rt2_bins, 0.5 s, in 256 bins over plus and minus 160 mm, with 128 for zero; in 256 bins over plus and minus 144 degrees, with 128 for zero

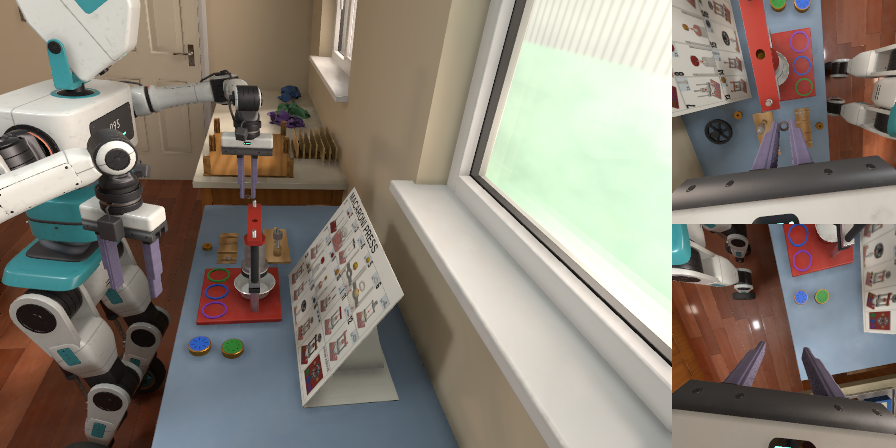R 339 -390 268, 0 0 -100, 98 -19 0, 68. L 461 48 259, -1 0 -100, -99 -17 1, 18. Base. Camera 671 -1016 786, 3 87 -49, 100 1 9

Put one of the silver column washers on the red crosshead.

0 128 128 128 128 128 128 120 146 104 147 128 128 128 254 128 128 128
